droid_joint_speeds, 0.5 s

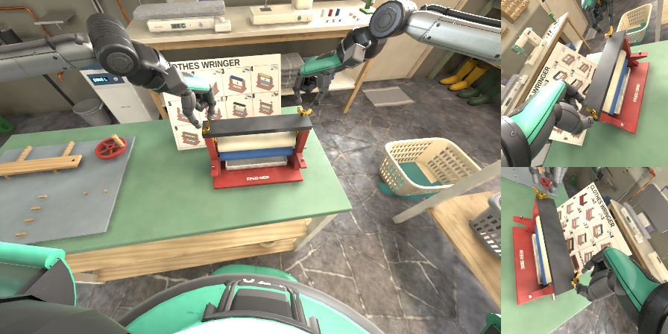R joints 100 44 -94 90 102 -54 -16, 557 -96 243, 1 -1 -100, 52 85 0, 12, tips 15 28 124, 15 66 125, 6 44 74, -10 40 66, -22 39 59. L joints 109 69 -102 124 78 -54 29, 460 168 242, 0 0 -100, -85 52 0, 12, tips 15 -27 124, 15 -66 125, 6 -43 74, -10 -40 66, -21 -39 60. Torso joints 281. Base. Head 6 50. Camera 112 8 545, 57 7 -82, 11 -99 -1

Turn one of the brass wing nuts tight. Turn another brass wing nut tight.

[-0.19, -0.77, 0.41, -1.33, 0.43, -1.40, -2.30, 0.88, 0.000, 0.000, 0.000, 0.000, 0.000, 0.000, 0.000, 0.000, 0.000, 0.000, 0.000, 0.000, 0.000, 0.000, 0.000, -0.06, -0.61, 0.08, -0.03, -0.45, -1.33, 2.35, 0.87, 0.000, 0.000, 0.000, 0.000, 0.000, 0.000, 0.000, 0.000, 0.000, 0.000, 0.000, 0.000, 0.000, 0.000, 0.000, -0.001, 0.000, 0.000, 0.000, 0.00, 0.00]
